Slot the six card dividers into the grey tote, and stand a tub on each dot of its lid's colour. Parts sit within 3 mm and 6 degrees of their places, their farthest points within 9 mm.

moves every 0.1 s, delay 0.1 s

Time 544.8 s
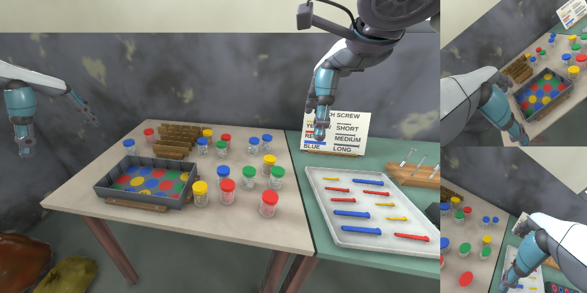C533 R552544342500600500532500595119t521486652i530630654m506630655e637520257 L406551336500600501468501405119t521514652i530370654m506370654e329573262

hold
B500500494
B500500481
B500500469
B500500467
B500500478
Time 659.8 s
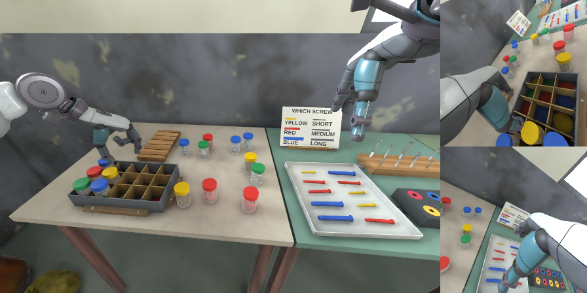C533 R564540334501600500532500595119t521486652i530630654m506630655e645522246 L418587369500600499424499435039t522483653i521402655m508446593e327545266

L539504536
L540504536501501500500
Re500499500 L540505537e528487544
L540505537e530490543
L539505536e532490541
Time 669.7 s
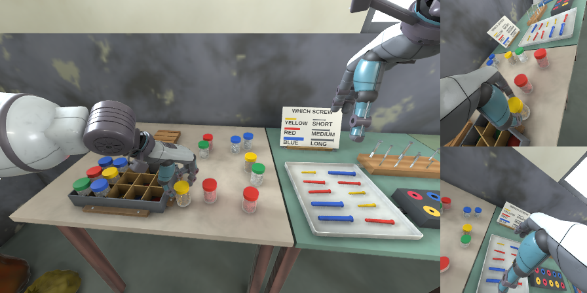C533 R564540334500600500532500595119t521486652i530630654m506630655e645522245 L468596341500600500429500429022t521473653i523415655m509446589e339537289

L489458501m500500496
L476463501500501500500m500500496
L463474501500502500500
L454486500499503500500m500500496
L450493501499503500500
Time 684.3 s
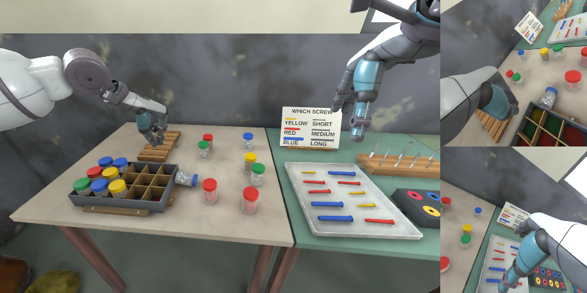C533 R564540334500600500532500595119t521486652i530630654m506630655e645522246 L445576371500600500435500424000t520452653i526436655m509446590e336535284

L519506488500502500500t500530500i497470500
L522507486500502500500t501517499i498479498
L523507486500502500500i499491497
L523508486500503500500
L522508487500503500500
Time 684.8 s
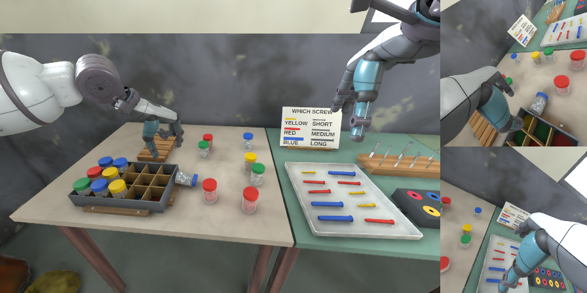C533 R564540334501600500532500595119t521486652i530630654m506630655e645522246 L455579365499600500432500427041t521484653i522400656m509446592e338534288

L522507487500503499500
L522507486500502499500t500499500i500501500
L523507486500502500500e509499513
L522507486500503500500
L522507486t500499500
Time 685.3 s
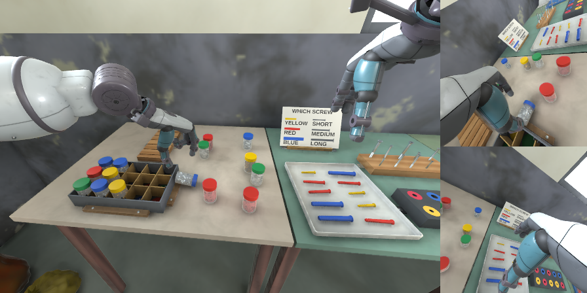C533 R564540334501600500532500595119t521486652i530630654m506630655e645522246 L467583358499600500429500430040t521484653i522401655m509446592e342531294

L522507487500503499500
L522507486
L522507486500502500500
L523507487500503500500
L523507487500503500500
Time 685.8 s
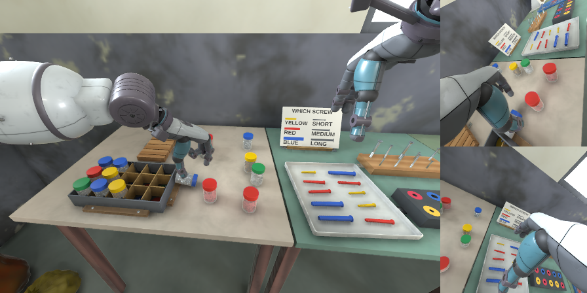C533 R564540334501600500532500595119t521486652i530630654m506630655e645522246 L479587350500600500426500433039t521483653i522401655m509446592e348529301

L519506488e511499513
L514505491500501500500
L508503495499501499500
hold
hold
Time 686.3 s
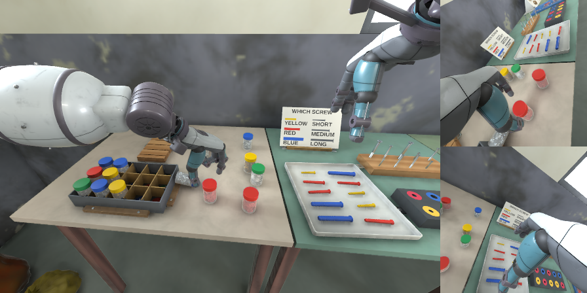C533 R564541334500600500532500595119t521486652i530630654m506630655e645522246 L488590345500600500423500436039t521483653i522401655m509446592e354528307

hold
hold
L501514501t500498500i500502500
L501525501t500495500i500505500
L501523501
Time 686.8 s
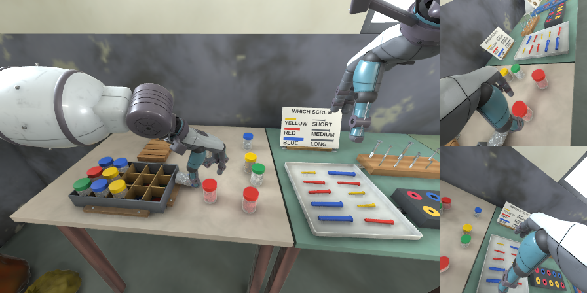C533 R564540334500600500532500595119t521486652i530630654m506630655e645522246 L488592345500600500423500436039t522483653i522401655m509446592e354528308

L500512501t500496500i500505500
Lt500496500i500505500
L500500500i500505500
Lt500496500i500505500
Lt500496500i501506500
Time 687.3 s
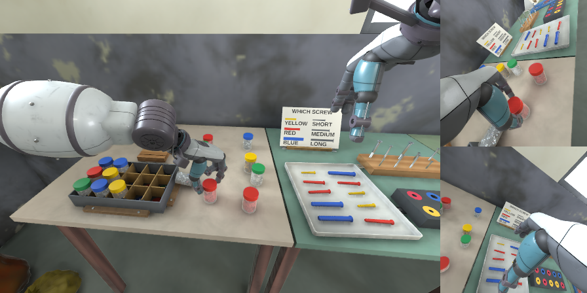C533 R564540334500600500532500595119t521486652i530630654m506630655e645522246 L488599346500600500423500436028t521476653i522409655m509446592e355530308

Lt500496500i501506500
Lt500500499i500501500
Lt501493499i501507499m500500499
L500499500t501486497i502514496m500500496
L500490500t501481496i502518495
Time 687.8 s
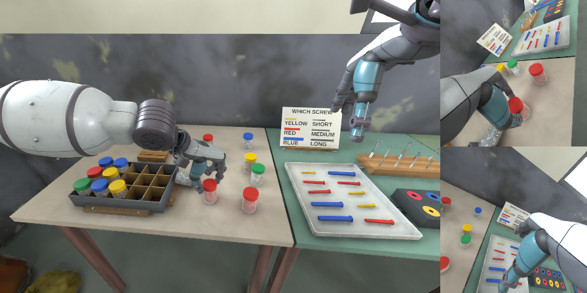C533 R564540334500600500532500595119t521486652i530630654m506630655e645522246 L488599346500600500423500436024t521475653i523413655m509446592e355530308

L499479500m500500496
L495466502t502481496i503518496m500500496e494494493
L488458505m500500496
L476462509m500500496
L466471513
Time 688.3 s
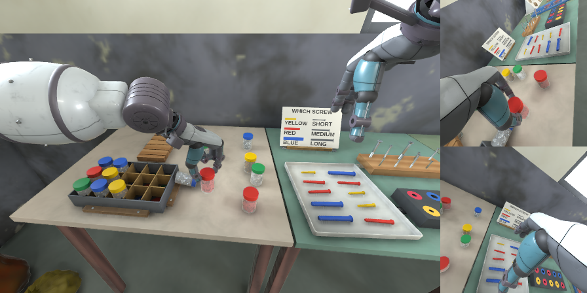C533 R564540334500600500532500595119t521486652i530630654m506630655e645522246 L485586346500600500423500436022t521473653i523415655m509446585e352527305

L458483515m500500496
L454491517
L453497517500500501500
L453500518i502518495m500499498
L453501518
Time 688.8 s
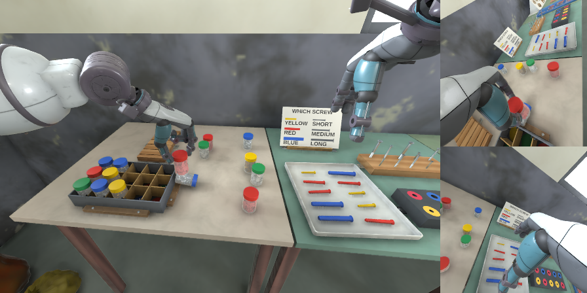C533 R564540334500600500532500595119t521486652i530630654m506630655e645522246 L464577354500600500423500436022t521473653i523415655m509446581e340531290

L453500518
L453499517
L453500517
L453500517
L455500517
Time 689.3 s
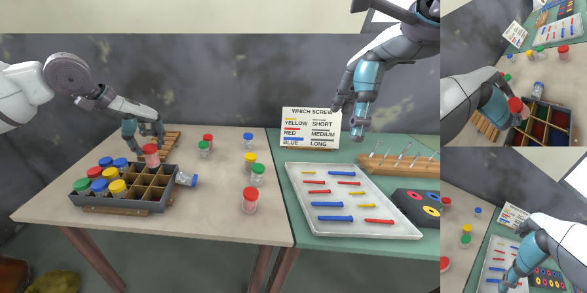C533 R564540334500600500532500595119t521486652i530630654m506630655e645522246 L438577364500600500423500436023t521473653i523415655m509445579e331539276

L463500514
L474499510
L486499505
hold
hold
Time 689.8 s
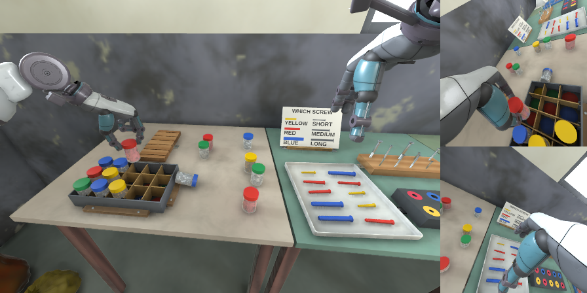C533 R564540334500600500532500595119t521486652i530630654m506630655e645522246 L421577370500600500423500436023t521473653i523415655m509445579e329543270

hold
L500510501
L500522503t503481496
L499531502
L499533501
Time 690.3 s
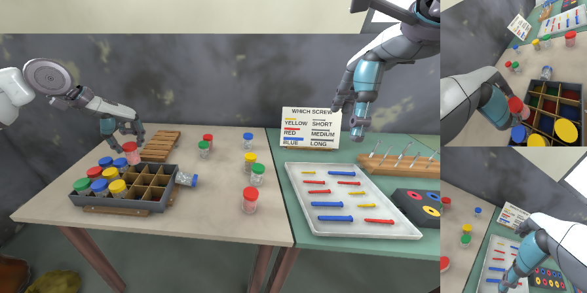C533 R564540334500600500532500595119t521486652i530630654m506630655e645522246 L421581370500600500423499436023t521473653i523415655m509445579e328544270

L500533499
L500528499
L500519500
L500510500
L501505500
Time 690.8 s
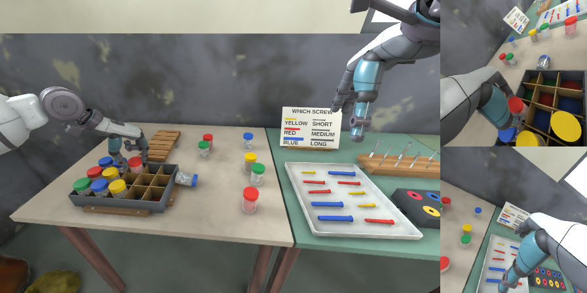C533 R564540334500600500532500595119t521486652i530630654m506630655e645522246 L421597370499600500423499436023t522473653i523415655m509445579e328545268

L500503499
L500502499
hold
L500502500
hold
L500500500
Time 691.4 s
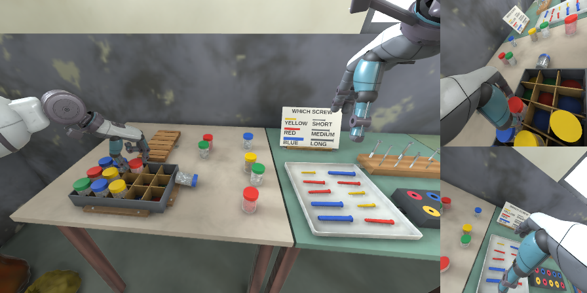C533 R564540334500600500532500595119t521486652i530630654m506630655e645522246 L421598371500600500423500436023t522473653i523415654m509445579e328546268

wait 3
L500501500t502483497i502515497
L500502500500499500500t501493499i501506499
Lt500501500i500499500
hold
Lt500501500
Li500499500
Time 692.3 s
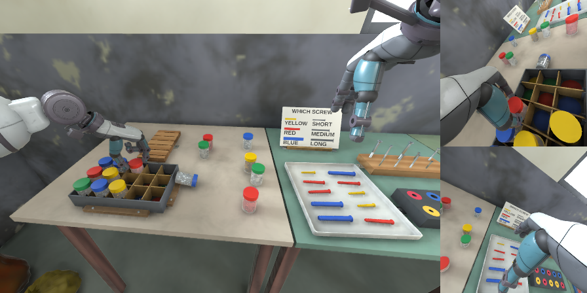C533 R564540334500600500532500595119t521486652i530630654m506630655e645522246 L421598371500600500424500435026t522475653i522413655m509445579e328546268

Lt500502500i500498500
L500498500t500506500i499493500m500501503
L500489500t500510500i499489500m500500507
L502478499501499500500t500508500i499490500m500500507
L511473498502496503500t500503500m500500508
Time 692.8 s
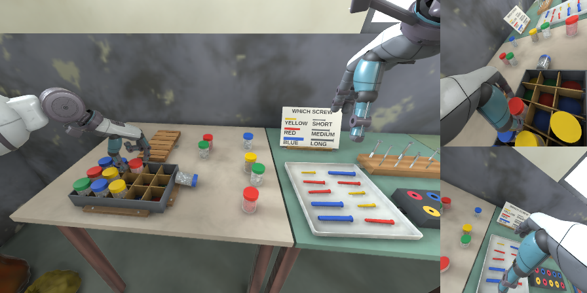C533 R564540334500600500532500595119t521486652i530630654m506630655e645522245 L421595370500600500424500435038t522483653i522404655m509445584e328546268

L521475496503492506500m499500507
L530486495504489509500
L535496494505486511500m500500503
L537501493505485511500
L537502493505486511500
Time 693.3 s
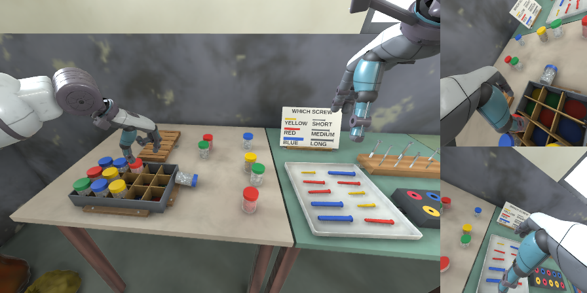C533 R564540334501600500532500595119t521486652i530630654m506630655e645522246 L434587368485599505438495422041t522484653i521400655m508445592e331539276

L537503493506486511500e530473545
L538503493506486511500e537471549
L538503493506486511500e545470552
L537503494506485511500
L537504494505485511500
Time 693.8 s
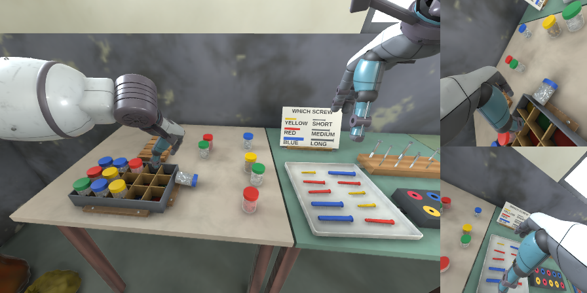C533 R564540334501600500532500595119t521486652i530630654m506630655e645522246 L453588365465593509462494408041t522484653i521400655m509446593e349524300

L537504494505486512500
L537503494505486512500e572477547
L536503494505486511500
L529503495504488509500
L521502496503492507500
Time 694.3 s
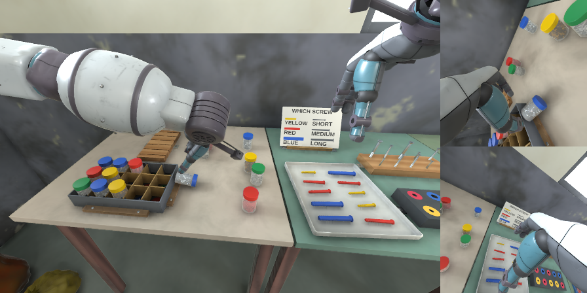C533 R563540334501600500532500595119t521486652i530630654m506630655e644522246 L471589362446584505488499401041t522484653i521400655m509446593e383511325

L511501498501496504500
hold
L499500500500499500500
hold
hold
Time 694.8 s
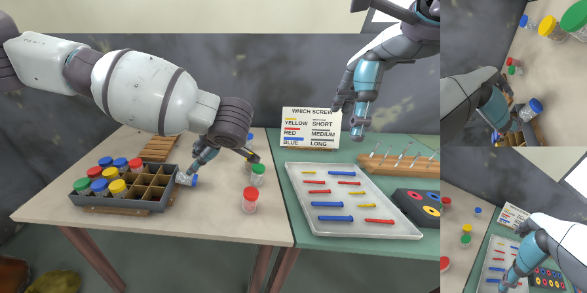C533 R564540334501600500532500595119t521486652i530630654m506630655e645522246 L475590361441581503495500400041t522484653i521400655m509446593e396508331

L500516500t500498500i500502500
L499531500t500495500i500505500e504518507
L499539500i500505500
L499537501t500496500i501505500
L499529500t500496500i501505500
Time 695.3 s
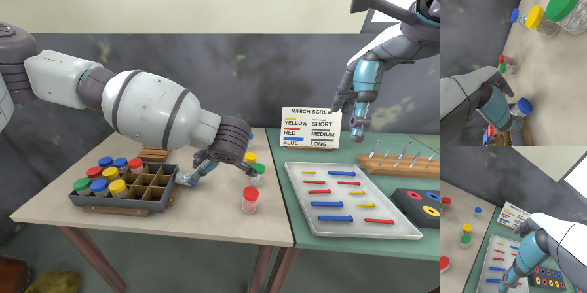C533 R564540334500600500532500595119t521486652i530630654m506630655e645522245 L475602361441581503495500400034t522480653i521405655m509446593e398514333

L500518499i501505500
L500508499t500497500i500505500
Lt500496500i500505500
Li500505500
Lt500496500i501505500
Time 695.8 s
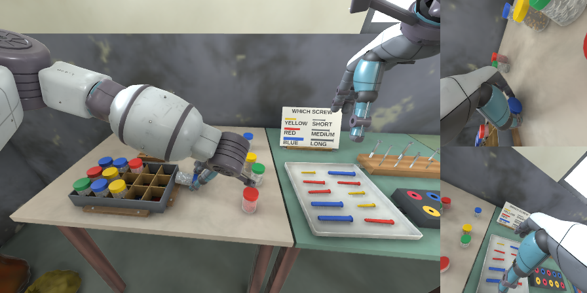C533 R564540334500600500532500595119t521486652i530630654m506630655e645522246 L474609361441581503495500400026t522475653i522412655m509446593e399518335

Li501504499
Lt501488498i502512497m500500497
Lt502479495i503520494m500501496
Lt502476494i503521494
Li503522494m500500496
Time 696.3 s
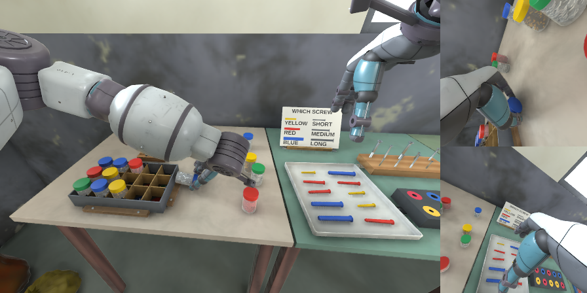C533 R564540334500600500532500595119t521486652i530630654m506630655e645522246 L474609361441581503495500400022t522473653i523415654m509446590e399518335

L501499500m500500496
L503494500m500500496
L507489500m500500496
L515487500500500499500
L523487500500500497500m500500496e513498504
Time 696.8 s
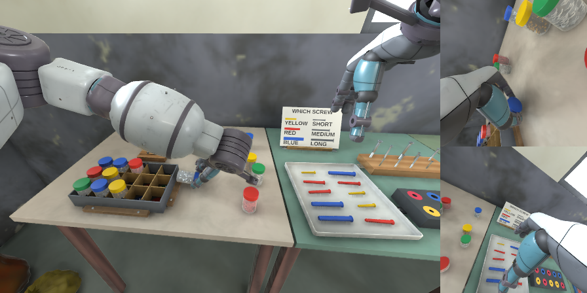C533 R564540334501600500532500595119t521486652i530630654m506630655e645522246 L476606361441581503495500400022t522473653i523415654m509446584e400517335

L531491501500500494500
L534496501500500491500m500499497
L533503500499500489500
L528507500499500490500
L519509501500500493500
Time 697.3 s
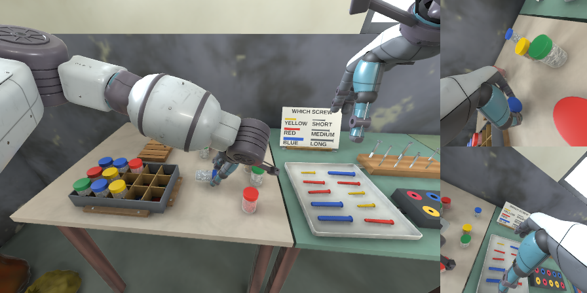C533 R564541334500600500532500595119t521486652i530630654m506630655e645522246 L493605361453588502495500400022t522473653i523415654m509445579e408517337

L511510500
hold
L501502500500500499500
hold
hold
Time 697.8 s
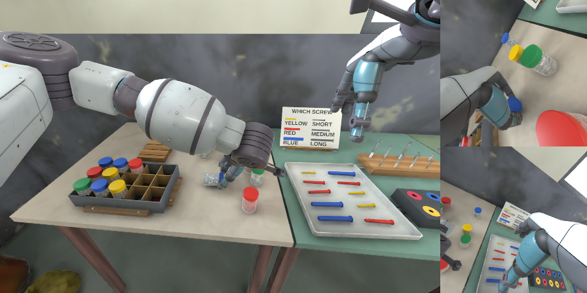C533 R564541334500600500532500595119t521486652i530630654m506630655e645522246 L498608361458591502495500400022t522473653i523415654m509445579e410520339

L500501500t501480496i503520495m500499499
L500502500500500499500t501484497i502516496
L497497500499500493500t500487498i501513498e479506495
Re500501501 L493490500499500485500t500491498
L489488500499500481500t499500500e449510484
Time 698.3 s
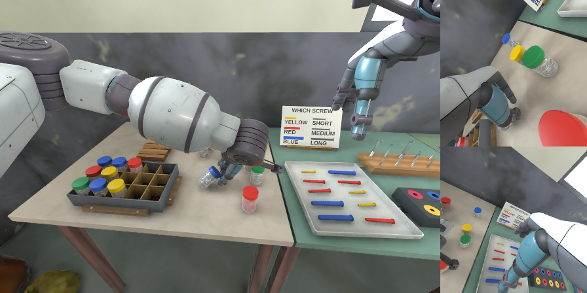C533 R563539334500600500532500595119t521486652i530630654m506630655e644521245 L497606361464593502495500400004t523460651i524428652m509444578e407518338

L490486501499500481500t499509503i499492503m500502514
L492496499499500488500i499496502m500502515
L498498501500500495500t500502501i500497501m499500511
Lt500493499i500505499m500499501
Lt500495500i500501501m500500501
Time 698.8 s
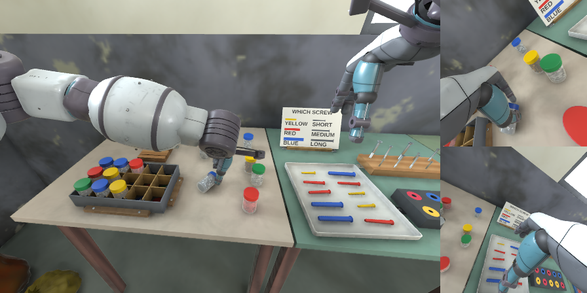C533 R564541334500600500532500595119t521486652i530630654m506630655e645523246 L495604361485599501494500400012t522466653i524423654m508446592e388524331

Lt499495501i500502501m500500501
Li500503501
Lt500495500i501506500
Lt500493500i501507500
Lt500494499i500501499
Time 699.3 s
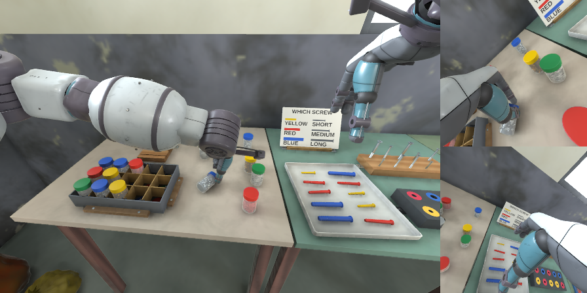C533 R564541334500600500532500595119t521486652i530630654m506630655e645523246 L495604361485599501494500400001t521458654i524428656m509446593e388524331

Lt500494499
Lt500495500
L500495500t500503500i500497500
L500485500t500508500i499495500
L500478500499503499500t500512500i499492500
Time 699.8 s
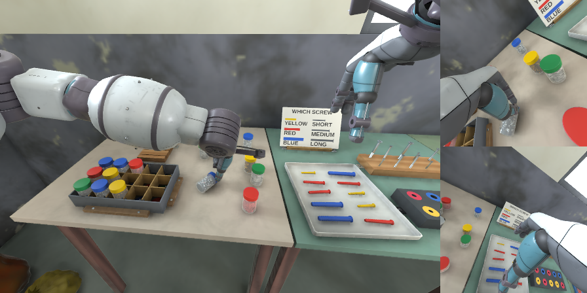C533 R564541334500600500532500595119t521486652i530630654m506630655e645523246 L495603361485599501494500400000t521453653i524427655m508446593e388524331

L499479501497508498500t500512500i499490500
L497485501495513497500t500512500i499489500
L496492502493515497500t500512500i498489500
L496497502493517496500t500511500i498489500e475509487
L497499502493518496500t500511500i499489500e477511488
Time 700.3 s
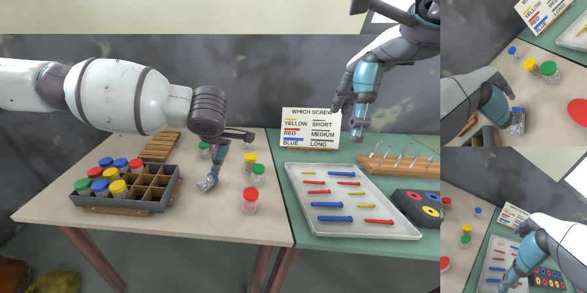C533 R564541334500600500532500595119t521486652i530630654m506630655e645523246 L494595362488599496475493403023t521472653i522412655m509446593e380521327

L496500501492517496500t500510500i499491500
L497499501492517496500
L497499501492517495500
L497499502493517495500i500499500
L497499502493517495500e490509494
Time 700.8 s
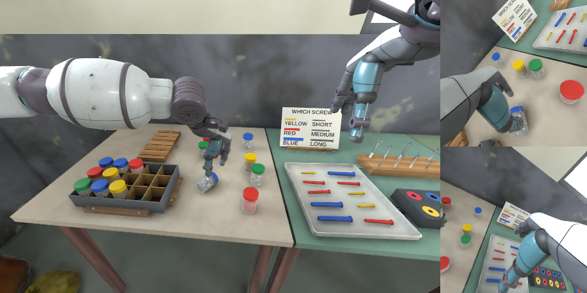C533 R564541334500600500532500595119t521486652i530630654m506630655e645523246 L493595362492599485445483418039t521483653i521401655m509446593e371525321

L497499502492518496500
L497500501492518496500
L497500502493517496500
L497500502493517496500e500510502
L497499502492517496500
